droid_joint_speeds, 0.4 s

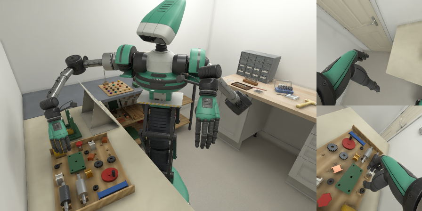R joints 65 83 -82 95 108 -48 -44, 438 -395 1017, -6 -6 -100, 70 71 -8, 41, tips 15 19 124, 21 74 125, 4 75 125, -13 75 122, -28 77 109. L joints 52 45 -27 114 48 -102 36, 495 226 1235, 0 0 -100, -100 0 0, 96, tips 15 12 123, 21 -106 124, 4 -106 125, -13 -107 122, -28 -104 102. Torso joints 415. Base. Camera 1030 173 1631, -86 -16 -48, -19 98 2

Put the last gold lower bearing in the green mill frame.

[0.04, -0.54, -0.04, -0.51, 0.28, -0.61, -1.26, 0.57, 0.000, 0.000, 0.000, 0.000, 0.000, 0.000, 0.000, 0.000, 0.000, 0.000, 0.000, 0.000, 0.000, 0.000, 0.000, 0.00, 0.00, 0.00, 0.00, 0.00, 0.00, 0.00, 0.00, 0.000, 0.000, 0.000, 0.000, 0.000, 0.000, 0.000, 0.000, 0.000, 0.000, 0.000, 0.000, 0.000, 0.000, 0.000, 0.000, 0.000, 0.000, 0.000]
